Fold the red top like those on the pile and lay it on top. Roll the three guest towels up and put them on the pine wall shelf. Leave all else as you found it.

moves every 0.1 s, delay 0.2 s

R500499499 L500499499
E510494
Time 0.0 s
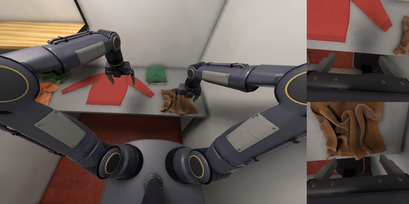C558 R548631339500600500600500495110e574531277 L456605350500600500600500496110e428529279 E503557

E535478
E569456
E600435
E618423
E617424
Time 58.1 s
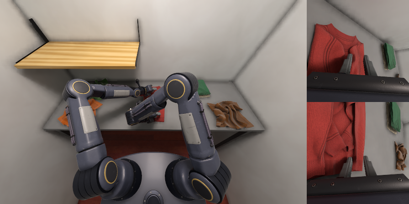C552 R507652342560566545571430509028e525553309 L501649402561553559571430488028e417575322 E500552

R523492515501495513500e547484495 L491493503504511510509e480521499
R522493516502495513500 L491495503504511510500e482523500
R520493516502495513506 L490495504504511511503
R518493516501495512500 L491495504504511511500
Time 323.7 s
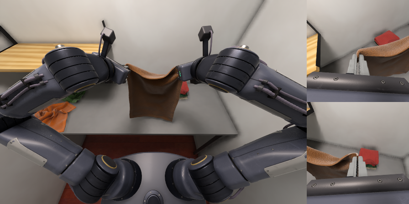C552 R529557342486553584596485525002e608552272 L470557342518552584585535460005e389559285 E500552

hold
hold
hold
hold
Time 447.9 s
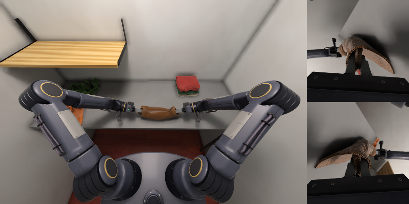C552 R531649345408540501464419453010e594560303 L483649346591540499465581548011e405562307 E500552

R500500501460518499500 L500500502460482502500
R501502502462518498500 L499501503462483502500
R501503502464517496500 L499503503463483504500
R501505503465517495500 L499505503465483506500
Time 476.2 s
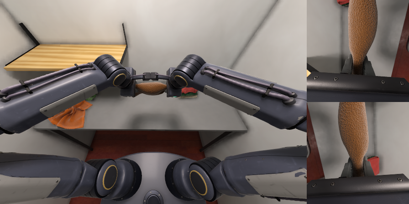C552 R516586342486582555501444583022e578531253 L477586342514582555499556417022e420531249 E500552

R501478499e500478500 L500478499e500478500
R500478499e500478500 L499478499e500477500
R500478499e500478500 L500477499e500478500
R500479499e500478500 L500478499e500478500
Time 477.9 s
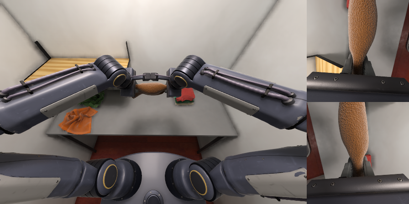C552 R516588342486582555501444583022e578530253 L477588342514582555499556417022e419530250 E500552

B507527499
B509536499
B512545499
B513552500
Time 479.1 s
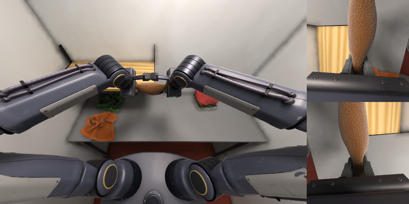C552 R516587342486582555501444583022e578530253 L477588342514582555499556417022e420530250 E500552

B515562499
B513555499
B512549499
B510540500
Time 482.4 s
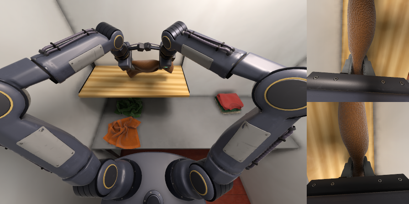C552 R508579381486583554499445583022e564535289 L470579380513582555500555417022e421536282 E500552

R496500529 L496499529
R496499529 L496499530
R495499534500500500500 L495499535
R494499538 L494500538
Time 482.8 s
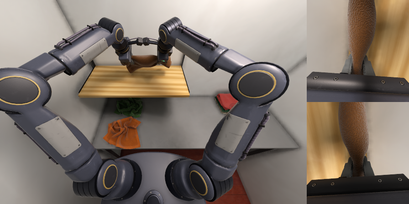C552 R506579395486583554499445583022e559540299 L467579395513583555500555417022e424540293 E500552

R495501533 L495500533500500500500
R497501523500500500500 L497500523
R499501510 L499502511500500500500
R500504503500501500500 L500505503500500500500
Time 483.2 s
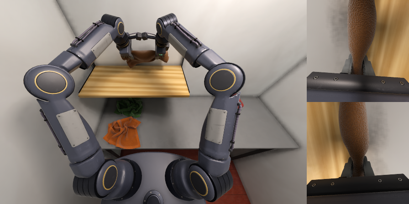C552 R504579408486583554499446584022e550549310 L465579408514583554500554416022e429547305 E500552

R501508500499501500500 L500509500499499500500
R501512500 L500512500
R501514497499500500500 L500513498499500500500
R500515494499500500500 L500514494
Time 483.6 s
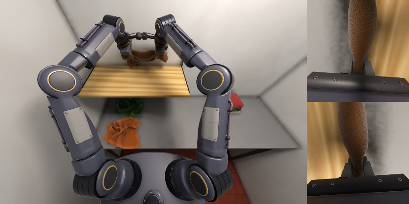C552 R503583410486584553500447585022e549550312 L465583410513584553501553415022e429549307 E500552

R500515489499500501500 L500515489499500500500
R501516486499500501500 L501516486498500500500
R501516485498500500500 L501516485498500500500
R501516485 L500516485498500500500e490500495
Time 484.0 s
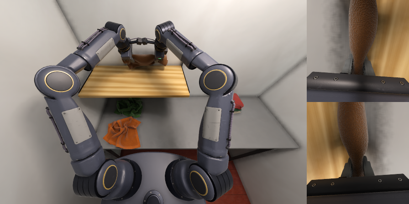C552 R503588407486584552500448585022e553548310 L465588407513585552500552415022e427548304 E500552

R500515486498500500500 L500515486498500500500e491500496
R501514486498500500500 L500514486498500500497
R501513487497500500500 L501513487498500500508
R501513487497500500500 L501513487498500500500
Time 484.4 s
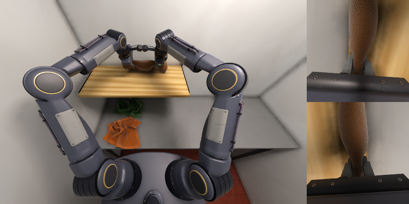C552 R503596401486586549500450587022e556546307 L465596401513586549500549413022e423547302 E500552

R500511490497500500500 L500511490497500500490
R501510492497500500500 L500509492496500500490
R501507496495500500500 L500507496495500500490
R501506499492500500500 L501505499493500500509
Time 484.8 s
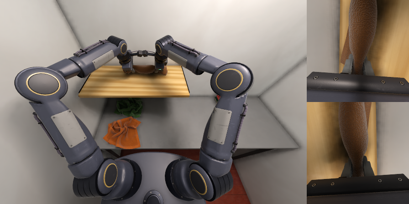C552 R504601398486588546500454589022e557546306 L465601397513588545500546411022e422546301 E500552

R500504502490500500500 L501503502491500500500
R500503503491500500500 L500503503491500500500
L500501502
hold
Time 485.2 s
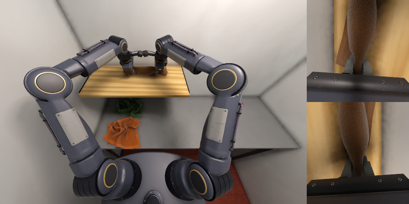C552 R504602398486592536500463593022e554550311 L465602398514592537500537407022e424550306 E500552

hold
R500499499
hold
hold
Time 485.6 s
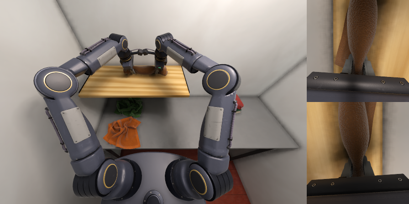C552 R504602399486593534500465594022e554550312 L465603398513593534500535406022e425550307 E500552

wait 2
R501500499500500500516 L500499499500500500516
R501499499500499500533 L500498499500500500533
R501498500 L500497500
R500498500501500500540 L501496499501500500540
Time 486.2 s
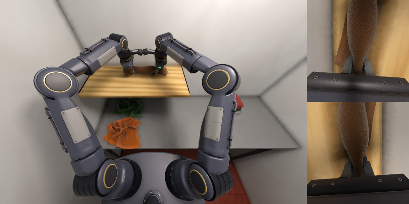C552 R504602399486593534499465594022e554550312 L465602398513593535500535406022e425550307 E500552

R500497499501500500540 L501495499501500500540
R500495498501500500536 L500493498501500500534
R500493496502500500500 L500492497502500500500
R500491494504500500511 L501489495504500500508
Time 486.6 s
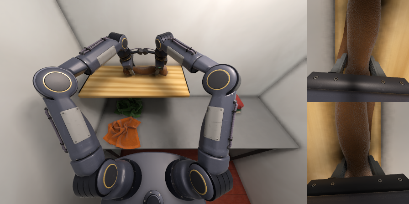C552 R504600399486592536499464593074e554550311 L465600398513593535500536407075e425550306 E500552

R500486492506500500500 L501485493506500500500
R501483491507500500500 L500483491507500500500
R501482491507500500500 L500484491507500500500
R500483491507500500500 L500484491507500500500
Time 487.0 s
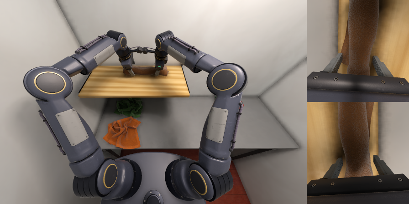C552 R504596397486590542499458591078e556546307 L465596396513590542500542409078e423546301 E500552

R500484491507500500500 L501484491507500500500
R500484490507500500500 L500484490507500500500
R501483489507500500500 L500484489507500500500
R501484490506500500500 L500484489506500500500
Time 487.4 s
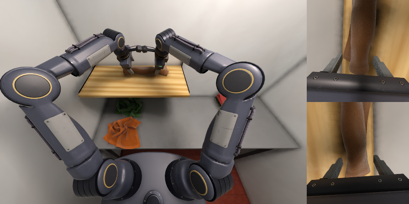C552 R503589393486585551499448585078e558541300 L465589393513585551500552415078e421542294 E500552

R501490493504500500500 L501489493504500500500
R500496497 L501496497
hold
hold
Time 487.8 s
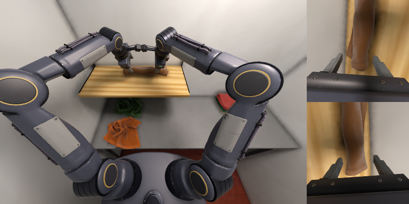C552 R504586391486582555499444583078e560538296 L465585391513582556500556417078e420539289 E500552

R504504489501500500484 L498504490501500500484
R507509479503500500468 L497508482503500500468
R508511476504500500500 L497511479504500500500
R506512480504500501460 L498512483504500500460
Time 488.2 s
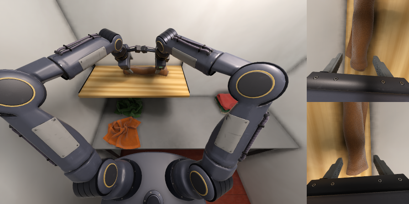C552 R505588387486581557499443582070e562537292 L465587388513581557500557418078e419538285 E500552

R505514487503500500500 L498514489503500500460
R503515492502500500473 L499514494502500500460
R502517496503500500500 L499517497503500500467
R501518499503500500484 L500518500503500500466
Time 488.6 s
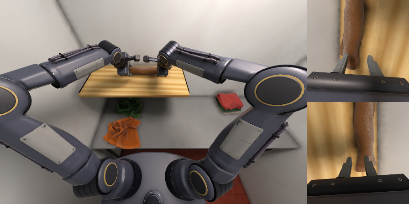C552 R507594382486578561499439579014e565534287 L464594383514578561500561421027e418536280 E500552

R500517502 L500517502503500500500
R500513504502500500500 L501513504
R500508507 L500508507
R500501510500500500500 L500501510
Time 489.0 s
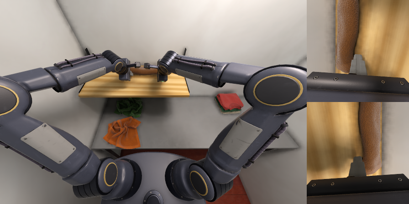C552 R507601383486576563500436577000e564535288 L464601385514576563501564423000e418536281 E500552

R500498514 L500498514499500500500
R500497516498500500500 L501497516
R501496516498500500500 L501497516498500500500
R501496515498500500500 L501495514498500500500
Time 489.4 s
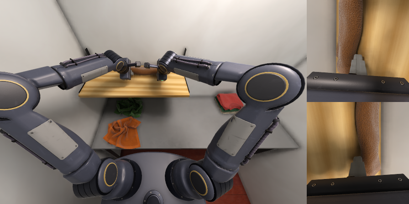C552 R507600388486577562499437578000e563537292 L464600390514577562501563422000e419538286 E500552

R500495514498500500500 L500494513498500500500
R500494514498500500500 L500494514498500500500
R500494514498500500500 L500494515498500500500
R501495514498500500500 L501495515498500500500
